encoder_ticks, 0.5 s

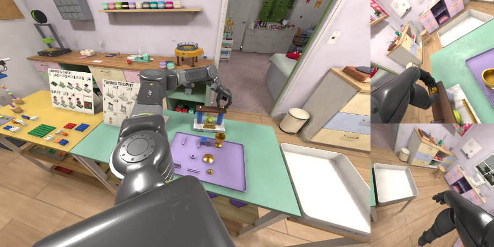R joints 97 50 -62 113 -106 100 -124, 457 -209 381, 0 0 -100, 100 0 0, 96, tips 15 -12 123, 21 106 124, 4 106 125, -13 107 122, -28 104 102. L joints 93 77 -99 65 120 -56 -47, 485 560 165, -1 -1 -100, -90 44 0, 16, tips 15 -32 124, 24 -62 125, 6 -64 125, -10 -42 56, -22 -42 51. Torso joints 334. Base. Head 66 42. Camera 33 78 612, 29 67 -68, 91 -41 -1
3157,2621,1337,3331,837,3185,642,96,15,-12,123,21,106,124,4,106,125,-13,107,122,-28,104,102,3104,2924,920,2793,3413,1410,1511,16,15,-32,124,24,-62,125,6,-64,125,-10,-42,56,-22,-42,51,334,0,0,2048,2796,2529

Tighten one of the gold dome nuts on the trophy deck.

3157,2621,1337,3331,838,3186,642,96,15,-12,123,21,106,124,4,106,125,-13,107,122,-28,104,102,3043,2723,995,2390,3538,1045,977,1,15,-50,118,23,-56,123,6,-53,122,-10,-43,56,-21,-42,50,334,0,0,2048,2795,2529
